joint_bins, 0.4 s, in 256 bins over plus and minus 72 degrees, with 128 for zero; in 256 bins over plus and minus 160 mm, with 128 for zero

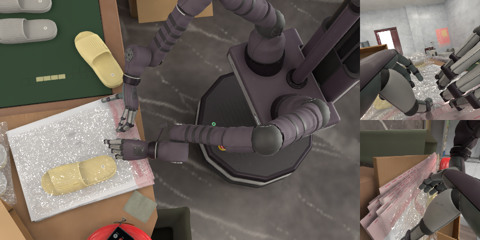R joints -2 38 -5 108 -94 -30 -26, 726 -88 794, 76 11 -64, -22 97 -9, 112, tips 15 -21 139, 21 105 140, 4 106 141, -13 106 136, -28 108 120. L joints 0 47 12 104 -16 -43 5, 760 12 803, 52 -54 -67, -78 3 -63, 24, tips 15 -14 139, 15 -71 140, 7 -35 80, -9 -32 70, -22 -32 62. Torso joints 371. Camera 900 505 2547, -22 -26 -94, -93 36 11

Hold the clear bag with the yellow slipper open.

128 128 128 128 128 128 128 252 128 128 128 128 128 128 128 128 128 128 128 128 128 128 128 128 127 128 128 128 129 128 63 128 128 128 128 128 128 128 128 128 128 128 128 128 128 128 128
